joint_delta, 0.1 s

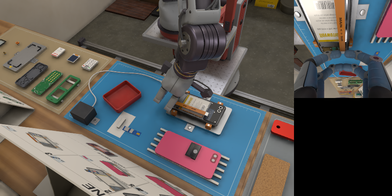R joints -33 26 114 -23 55 49, 728 176 846, 0 -38 -93, 100 0 0, 6, tips 18 -11 131, 18 11 131, -18 6 130, -18 -5 130. Torso joints 294. Camera 1123 428 1404, -50 -42 -76, -52 84 -12

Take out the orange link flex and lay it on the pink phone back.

R500503495503507495494t500509495i500488493m500489493r500511493
